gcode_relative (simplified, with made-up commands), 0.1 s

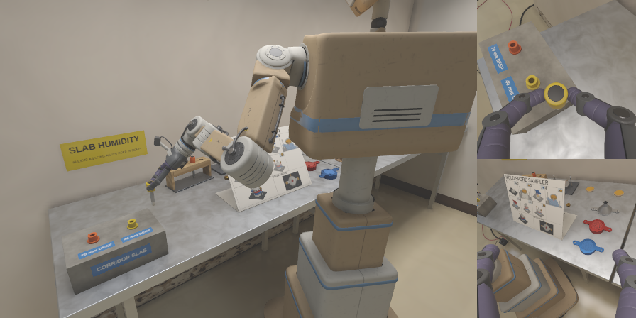R 302 -296 435, 27 76 -58, 80 -52 -30, 126, tips 0 -74 146, 0 74 147. L 67 649 206, -1 71 -71, 100 2 0, 20, tips 0 19 146, 0 -18 146. Base. Camera -716 461 584, 92 -11 -37, -12 -99 -1

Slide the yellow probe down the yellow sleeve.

T2 G91 G1 X-2.8 Y4.0 Z0.1 A0.0 B0.0 C0.0 S5.7
